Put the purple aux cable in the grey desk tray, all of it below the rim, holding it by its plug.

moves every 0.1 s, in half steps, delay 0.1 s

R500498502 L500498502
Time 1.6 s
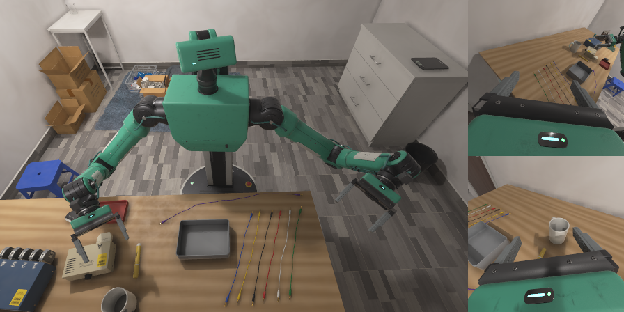C551 R398686308551542425422485439110e339720416 L589662325428540443435488575110e619706421

R500494502 L500494502
R500484502e500486500 L498482502e500484500
R498470502e502470502 L498468502e500470500
R498456504e500458500 L500456504e500458500
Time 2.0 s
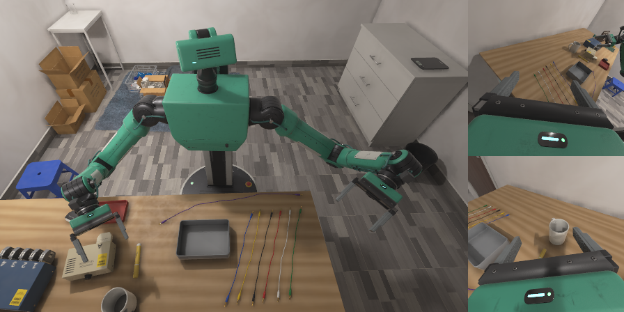C551 R398683308551542425422486439110e339719415 L589660325428540444435488575110e619704421

R500448504e499454494 L500448504e504452496
R500448502e499454492 L500446502e504450496
R500456500e500458496 L498454502e500456498
R498456502e500458498 L498456502e500458498
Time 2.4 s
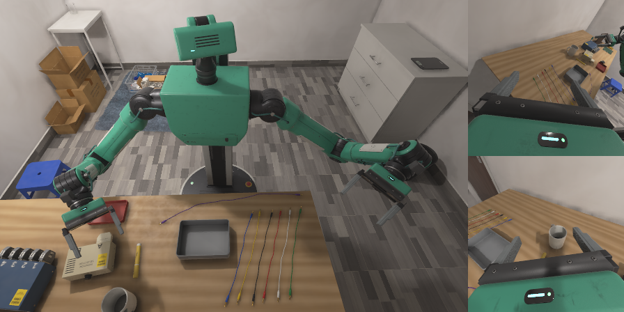C551 R398673308551542425422486439110e339709415 L589649325428540444435488575110e620694420

R498456502e500460498 L498456502e500458498
R500460502e502462500 L500458502e500460500
R500458502e502460500 L500458502e500460500
R500458502e500458500 L500458504e500458500
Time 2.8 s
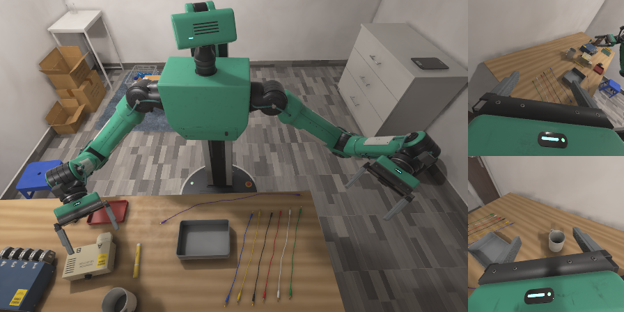C551 R398664308551542425422486439110e339700415 L589640325428540444435488575110e620685420

R498458502e500460500 L498458504e500460500
R498466502e504464504 L498466502e498464502
R500480502e505476507 L498480502e496476502
hold
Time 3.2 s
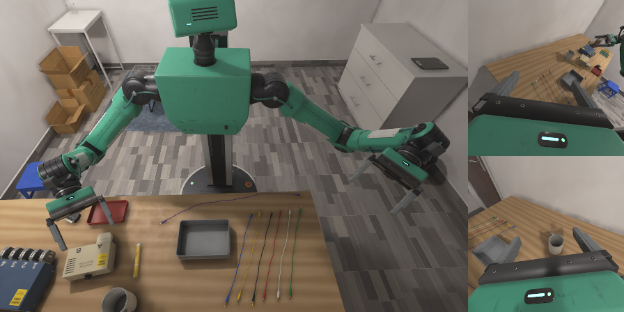C551 R398656308551542425422485439110e339691415 L589633325428540444435488575110e619677421

hold
R498498502
hold
hold
hold
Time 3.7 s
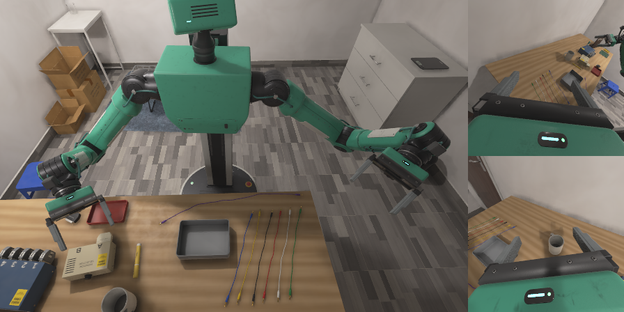C551 R398656308551542425422486439110e340690416 L589633325428540444435488575110e619676421

R506502501500500498500
R519512496502498496500
R533522489505498492500
R548530485507498491500e524516478
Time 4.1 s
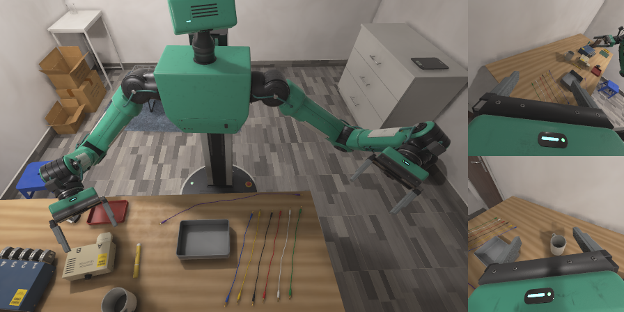C551 R401658307553542426423488438110e341691415 L589633325428540443435488575110e619676421

R566540483509496489500e531518471
R584546482511494487500e540524466
R604552484514492485500e550526461
R624554486516490485500e559526456
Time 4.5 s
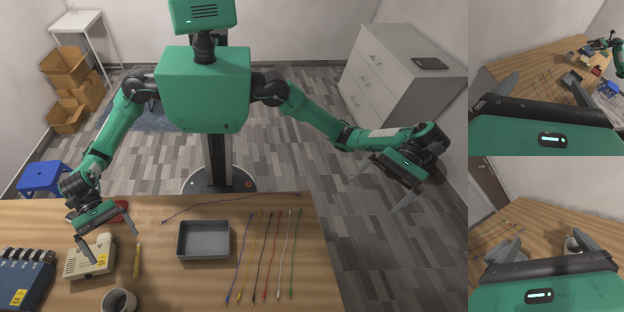C551 R417667302559542431424500435110e347696409 L589633325428540443435488575110e619676421

R643554492515488487500e567526451
R665554503515486487500e574524447
R681550516513484489500e580520444
R696546532513482491500e586516442
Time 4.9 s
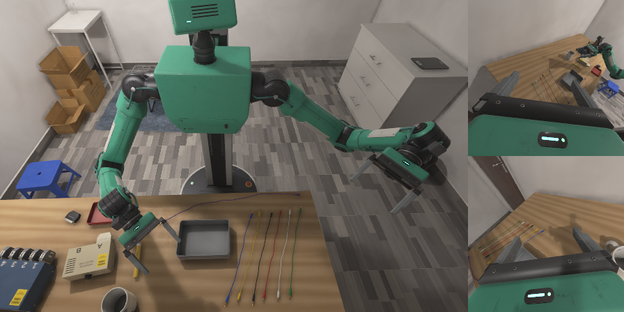C551 R450680301569544443431515429110e362701399 L589633325428540444435488575110e619676421

R704542549511478493500e592508441
R708538565508476497500e596502441
R707532583506476501500e598496444
R703528601504474502500e600490446
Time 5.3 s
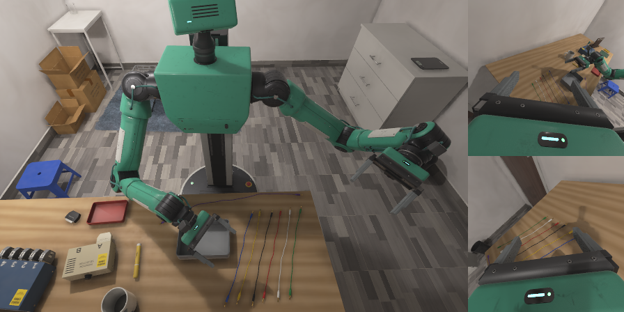C551 R495690311579545458444523420110e381704386 L589633325428540444435488575110e619676421

R689526616500472502500e598482450
R672526626498472504500e595478455
R653526632495474506500e595474459
R635528632491474507500e590470463
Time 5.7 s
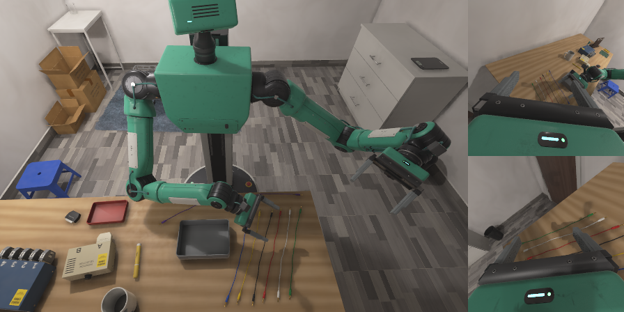C551 R536697335584547474460522411110e403701376 L589633325428540444435488575110e619676421

R615528630489474507500e586466468 L498496502
R596530624487476507500e577466474
R577532614487478507500e570466479
R558532600487480507500e562468482
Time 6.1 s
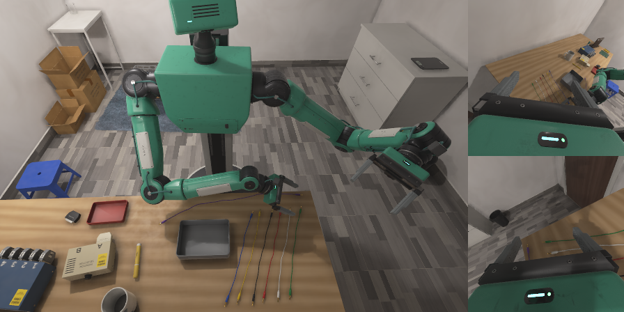C551 R561704362585550485476512404110e421694369 L589633325428540444435488575110e619676421

R545528587487482507500e554470485
R533526572489484505500e545476489
R522520557492488503500e535480491
R514514540494492503500e527484495
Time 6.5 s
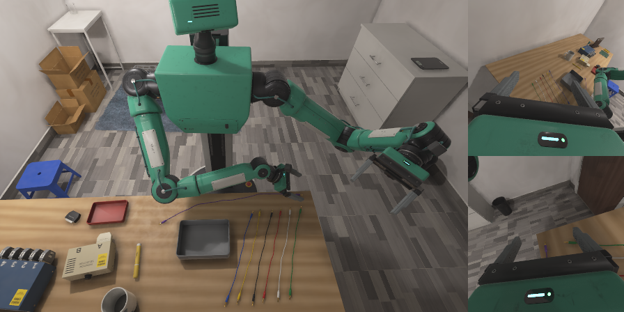C551 R570710379584553491488503401110e433689367 L589633325428540444435488575110e619676421

R508508525e516488498
Re508494499
R498500504500498500500
hold
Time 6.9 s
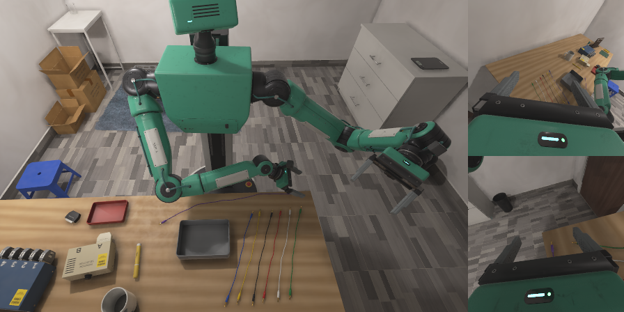C551 R572712383584554492490500400110e437687366 L589633325428540444435488575110e619676421

hold
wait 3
R496496504
hold
hold
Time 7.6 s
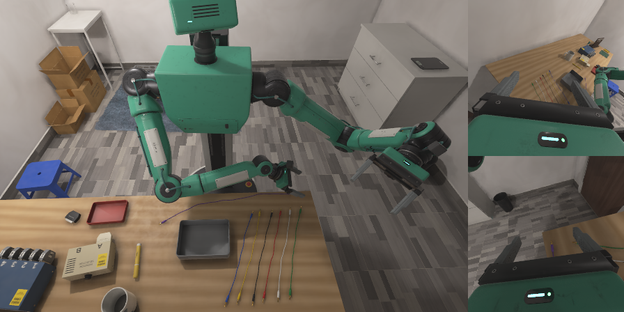C551 R572712383584554493491500400110e436686366 L589633325428540444435488575110e619676421

hold
R504508496500502500460
R507520493500502500460
R507534495498502500460
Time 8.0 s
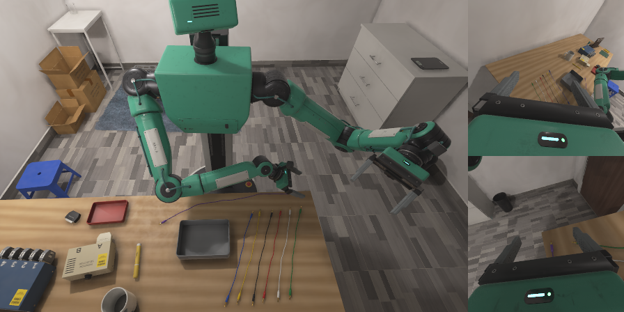C551 R573713383584554492490501400110e437687366 L589633325428540444435488575110e619676421

R504542496
R502546498
R500546500500500500460
R498542500500500500460
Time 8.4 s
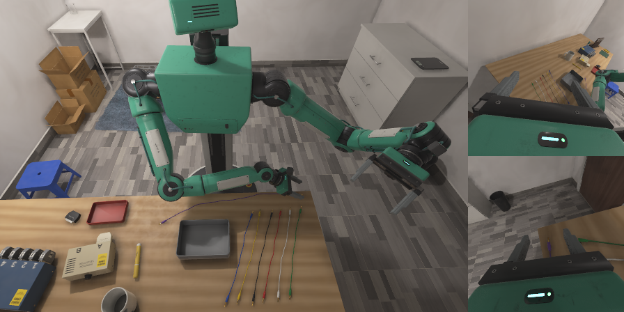C551 R574723382584554491489500401060e437691370 L589633325428540444435488575110e619676421

R498536500500500500477e503508508
R500524502e504502504
R500512500
R498504502
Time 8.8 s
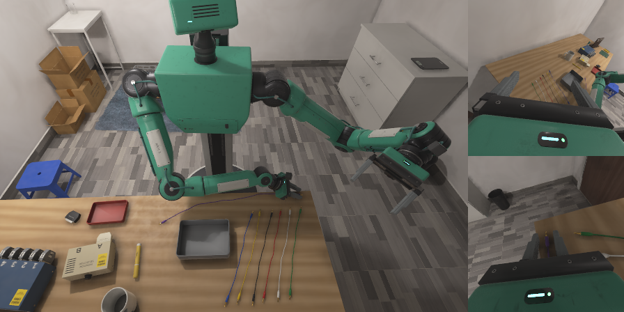C551 R574730382584554491490500401030e437693372 L589633325428540444435488575110e619676421

hold
hold
R498504502
R498506502
hold
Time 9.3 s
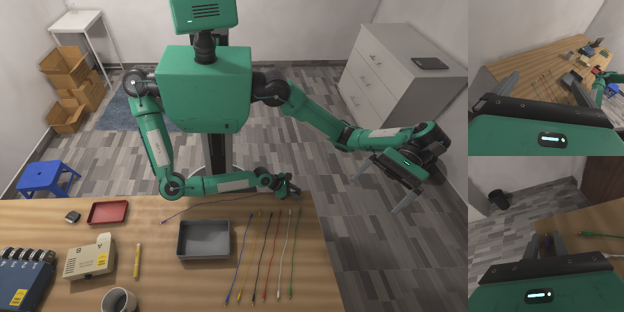C551 R574731381584554491490500401030e437693373 L589633325428540444435488575110e619676421

hold
R498506502500500502470
hold
hold
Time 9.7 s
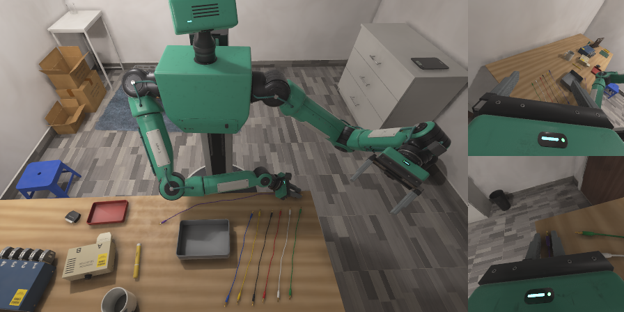C551 R574731382584553492490501401011e437693373 L589633325428540443435488575110e619676421

hold
hold
L498498502
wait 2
R494492495
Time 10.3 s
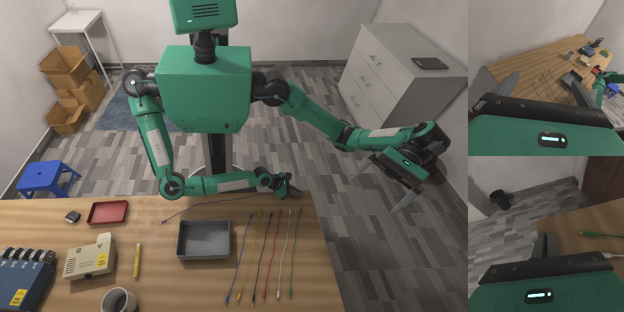C551 R574731382584554492490501400006e437693373 L589632325428540444435488575110e619676421

R490474495
R482442500
R466420501e475474465
R448410499500500498500e460468458
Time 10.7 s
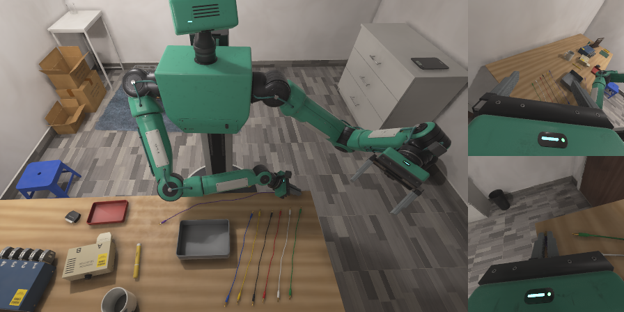C551 R572725381583554491489500401006e435692370 L590633325428540444435488575110e619676421

R436412496e450468457
R430414495e446468460
R426416497e442466462
R422418498e439464466
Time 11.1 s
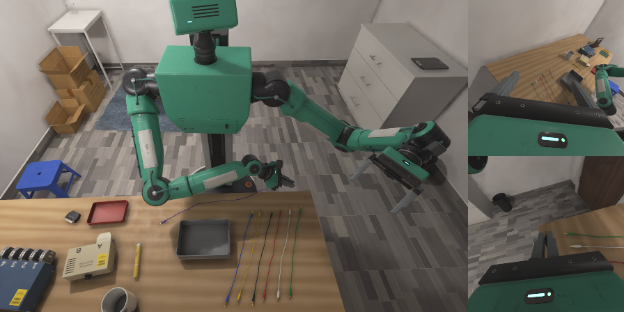C551 R559706380584554491489500401006e424685362 L589633325428540444435488575110e619676421

R420420498e439462468 L498498502
R420420496500500498500e437460469
R420424496e435456471
R418424496
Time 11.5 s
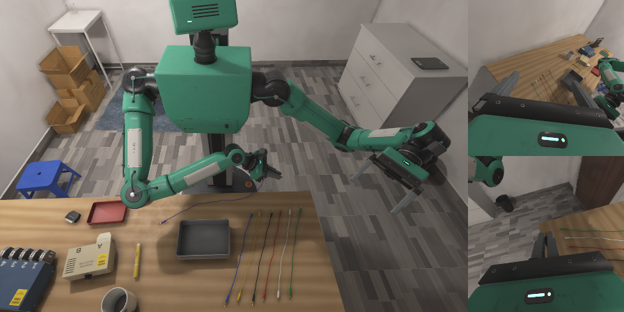C551 R542688379584553491489500401006e411678355 L589633325428540444435488575110e619676421

R418424494
R419424490
R417424486e419436482
R417426482e417432488
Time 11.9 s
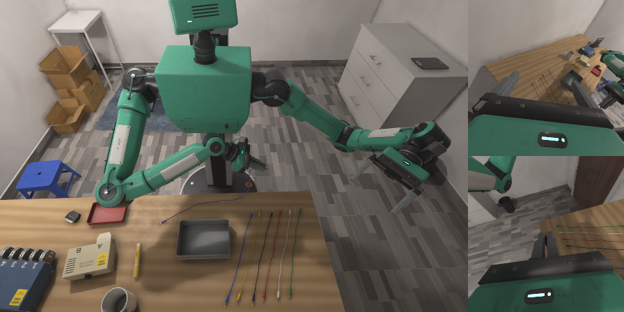C551 R524672378584553491489500401006e395667350 L589633325428540444435488575110e619676421

R418426478e410426493
R420426474500500498500e407426503
R421426470e404428514
R419428468500504498500e403430524
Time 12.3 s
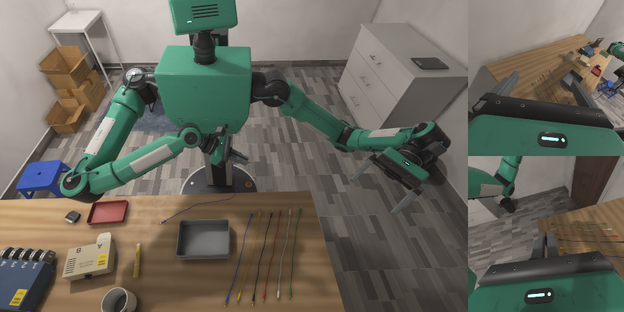C551 R507656373585552490489500401006e376652349 L589633325428540444435488575110e619676421

R419428466500508500500e406436531
R419430466500510500500e414444539
R417432465500510500500e413448549
R417434467498512498500e416452558
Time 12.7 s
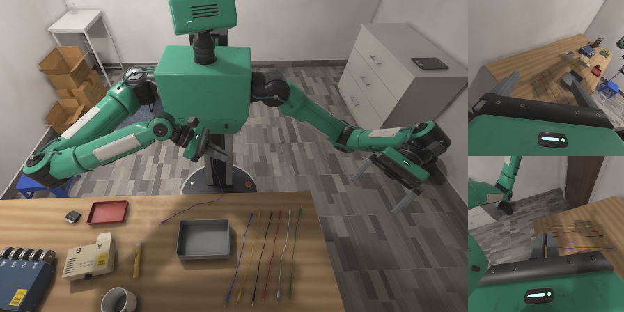C551 R489641365584552486484500401006e356638356 L589633325428540443435488575110e619676421

R415432467498514498500
R415432469500516500500
R414432473500516500500
R414432475500518500500
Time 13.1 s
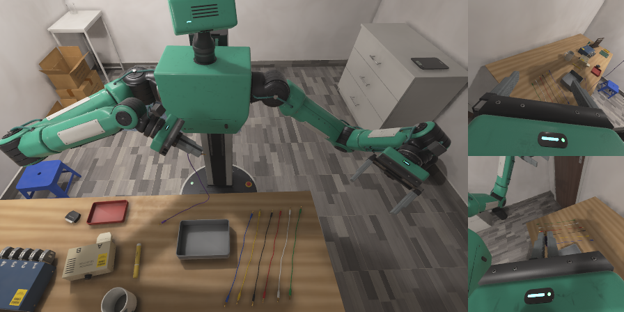C551 R471626358583551477474500404006e338628370 L589633325428540444435488575110e619676421

R414430475500518500500
R416426475500520500500
R420424476500520498500e462470560
R424420476498520498500
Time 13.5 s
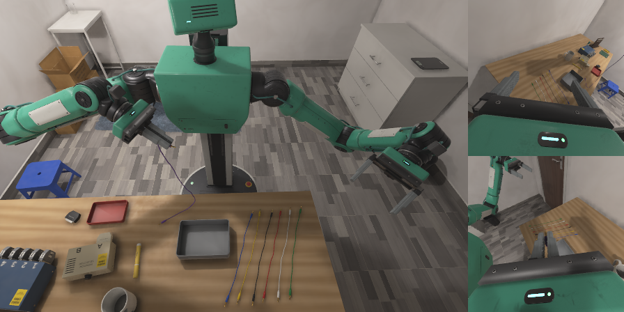C551 R452611353579551466460500408006e326622385 L589633325428540444435488575110e619676421

R428418477498520500500
R436416477500520500500
R446416478500518500500
R461434484500514500500
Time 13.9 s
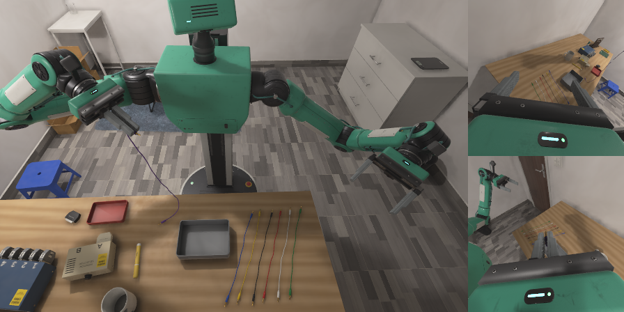C551 R437593348574550455447500415006e321616393 L589632325428540444435488575110e619676421

R477454490498508500500
R490478497498504500500
R496492502
hold
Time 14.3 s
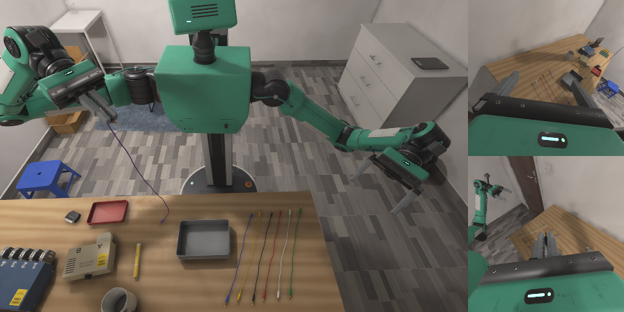C551 R431583345570550449442500419006e322612393 L589633325428540444435488575110e619676421

hold
hold
R500500502
hold
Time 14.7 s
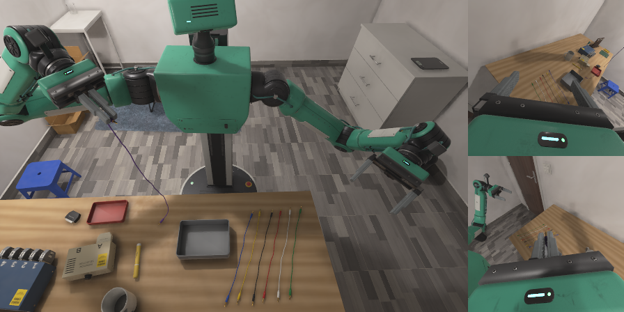C551 R431583345570550449441500419006e322612393 L589633325428540444435488575110e619676421

R500500502
hold
hold
hold
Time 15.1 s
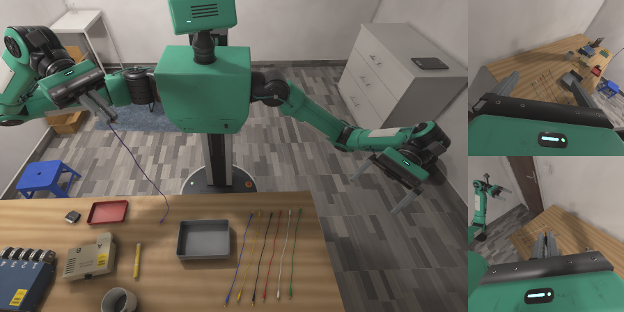C551 R431583345570550449441500419006e322612393 L589633325428540444435488575110e619676421

hold
hold
hold
hold
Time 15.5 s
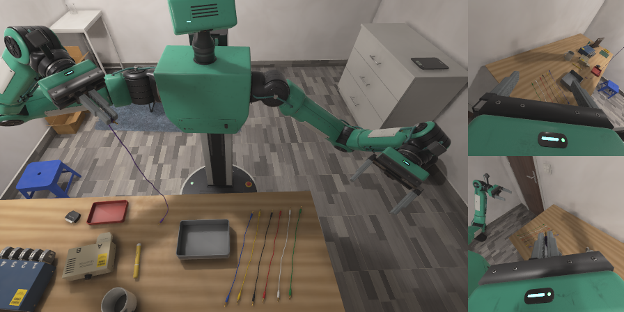C551 R431583345570550449441500419006e322612393 L589633325428540444435488575110e619676421

hold
hold
R498486502500504500500
R498468502500508500500
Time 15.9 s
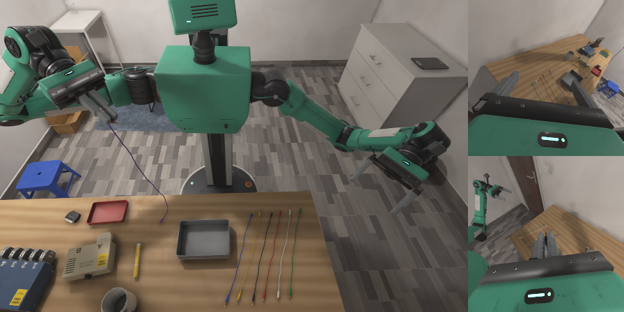C551 R431583345570550449441500419006e322612393 L589633325428540444435488575110e619676421

R498444500500510500500
R502424498500512500500
R509408493498516500500e538432466
R517398488498518500500e546422464
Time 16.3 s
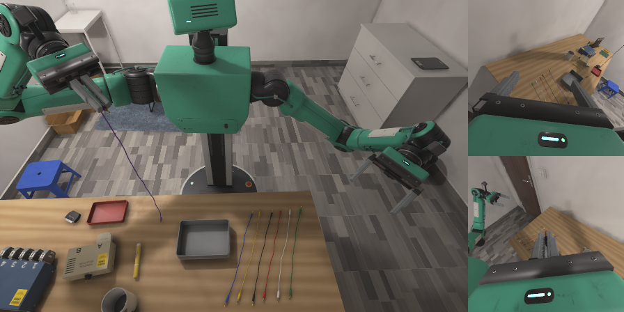C551 R431572344566550445436500423006e326605388 L589632325428540443435488575110e619676421

R524392486498520498500e556416463
R526394485498522498500e562414468
R526404483498524500500e561416478
R526420483498526500500e560422488
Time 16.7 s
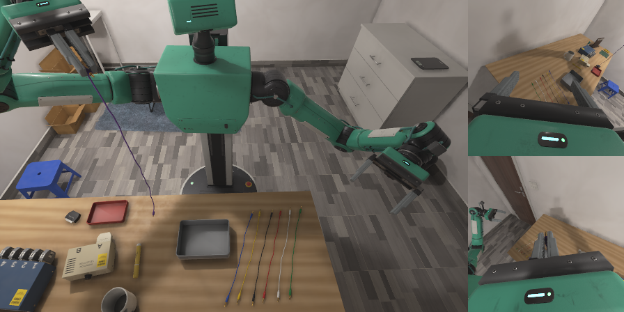C551 R436549341558549435425500433006e338586381 L589633325428540443435488575110e619676421

R528440483496528500500
R528462483496528500500
R526482483498526498500
R526496483498526498500
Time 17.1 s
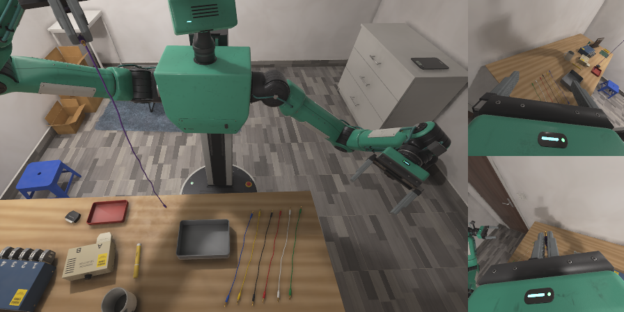C551 R442536336544549424414500450006e350571379 L589633325428540443435488575110e619676421

R524510484498524500500
R524522486498522500500
R523538488498520500500
R523552488498516500500
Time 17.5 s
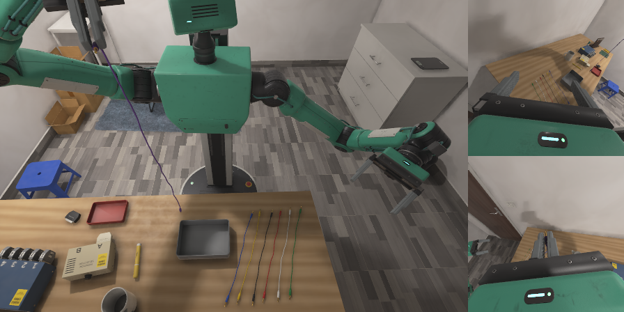C551 R448538332529548417406500466006e357565377 L589633325428540444435488575110e619676421

R519558488500514500500
R517556492500512500500
R508544497500512500500
R500532500500510500500
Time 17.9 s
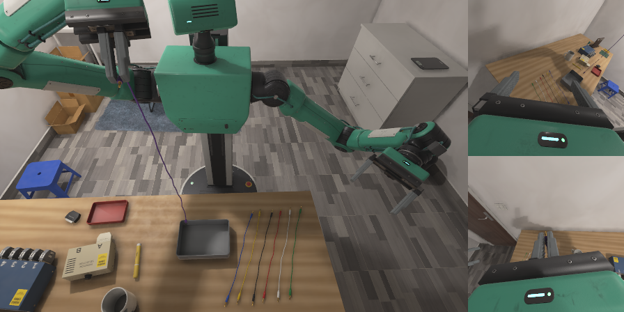C551 R453550329520547414403500477006e360566374 L589633325428540444435488575110e619676421

R498514504
hold
hold
hold
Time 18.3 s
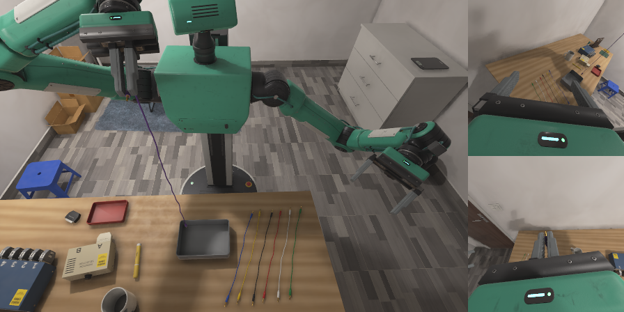C551 R454554328516547413402500482006e361566374 L589633325428540444435488575110e619676421

hold
hold
hold
R496500504
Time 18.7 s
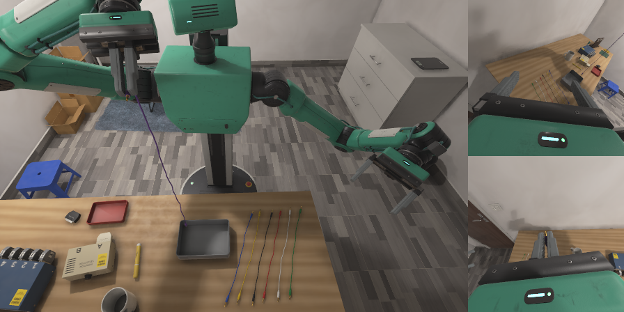C551 R454554328516547413402500482006e361566374 L589633325428540444435488575110e619676421

hold
hold
hold
hold
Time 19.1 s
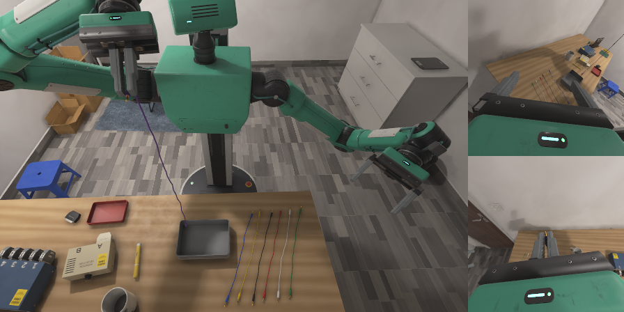C551 R454554329516547413402500482006e361566374 L589633325428540444435488575110e619676421

hold
hold
R509522495500490500500
R521548488502478500500
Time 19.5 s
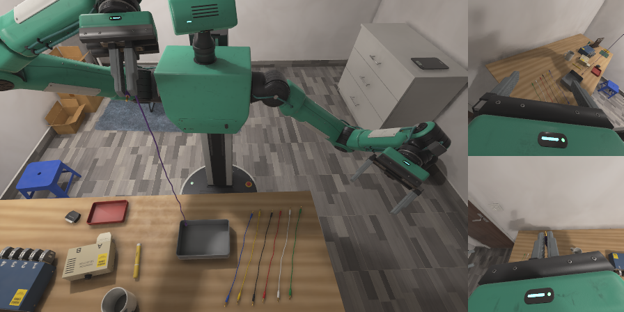C551 R454554329516547413402500482006e361566374 L589633325428540444435488575110e619676421

R533570475502472498500e485552470
R544582466502472498500e493556465
R554580463502472500500
R562570464502472502500
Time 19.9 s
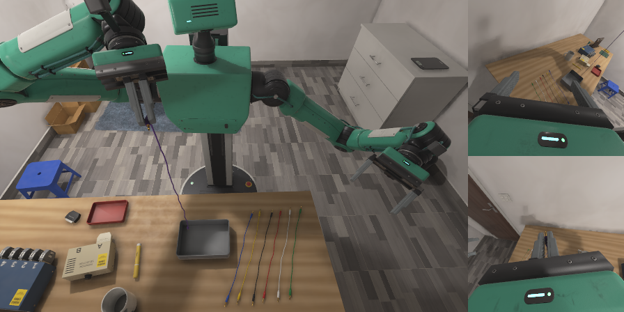C551 R461568323531548418407500464006e358576368 L589633325428540444435488575110e619676421

R561564470502474500500
R554564481502476500500
R542568502502474500500
R532572523502474500500
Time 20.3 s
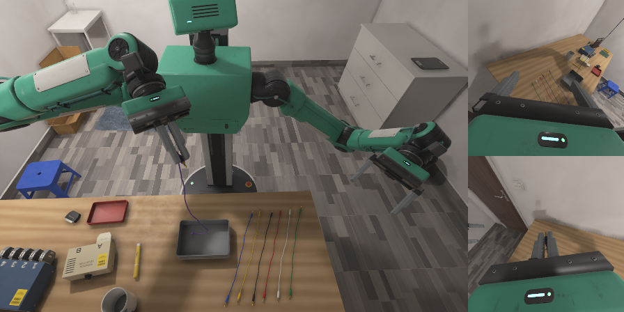C551 R474583315546550427415500447006e362587359 L590633325428540444435488575110e619676421

R514576540502476500500e479548494
R499578550502476500500e465548505
R480582556502476502500
R464586555504476502500
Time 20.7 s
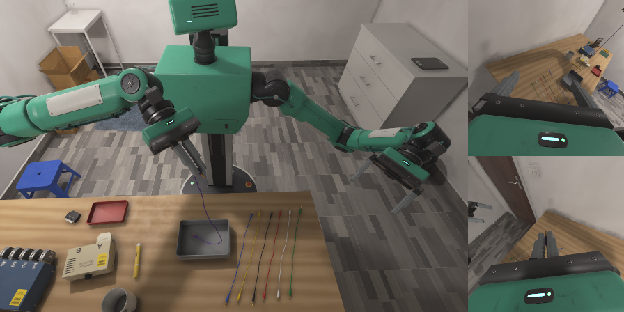C551 R479600322558551437427500432006e358597358 L589633325428540444435488575110e619676421

R455586546504476502500
R454584538504476504500
R463574524502478504500e446550539
R475564512502478502500
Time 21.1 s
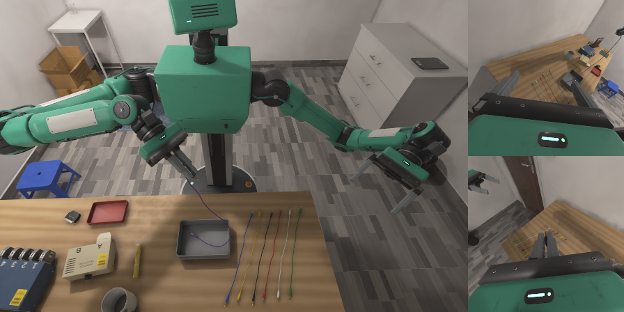C551 R471619332567554449440500420006e344612364 L589633325428540444435488575110e619676421

R486556499502478502500
R493554487502480502500
R498556478502480502500
R501558474502478502500
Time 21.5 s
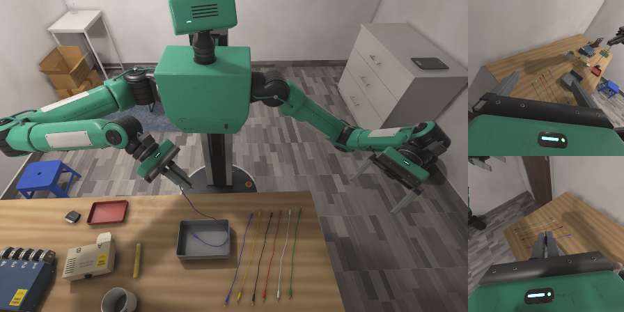C551 R467633332573556461454500411006e338621370 L589633325428540444435488575110e619676421

R502560476502478502500
R504558480502480504500
R511554495500480504500e513526489
R517550510500478502500e515520487
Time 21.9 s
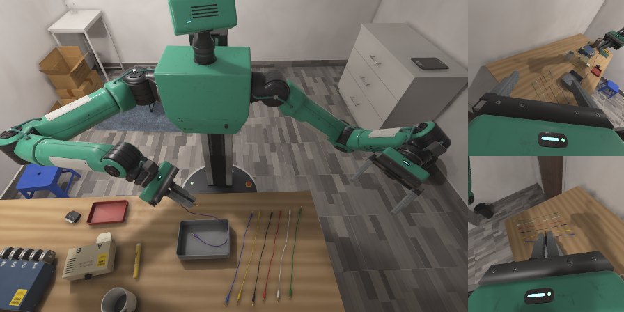C551 R468646326577558475469500405006e339629369 L589633325428540444435488575110e619676421

R522546522500480502500e518522486
R527544529500480502500
R533540531500480502500
R533540531500480502500
